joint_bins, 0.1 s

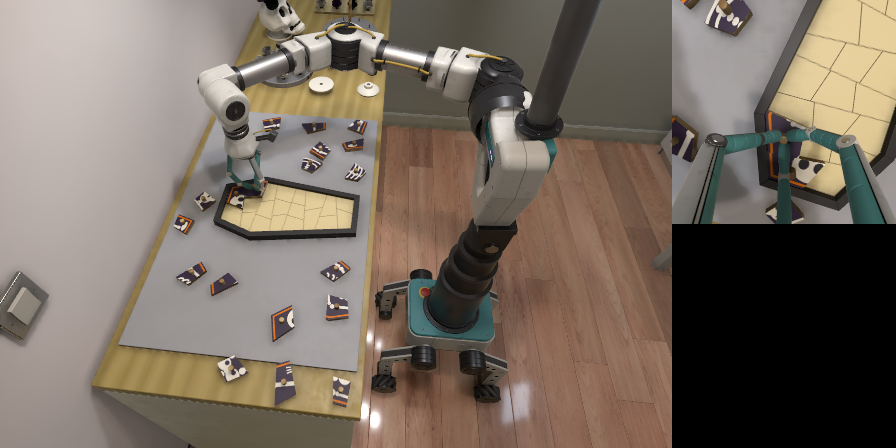R joints 97 22 -89 65 -90 95 145, 647 -71 47, -3 -5 -100, 22 97 -6, 6, tips 0 -10 199, 8 5 198, -8 5 199. Torso joints 289. Base. Camera 339 686 920, 6 -59 -80, -100 -10 -1

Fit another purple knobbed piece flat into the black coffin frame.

128 128 128 127 128 128 128 0 128 128 128 128 128 128 128 128 128 128 128 128 128
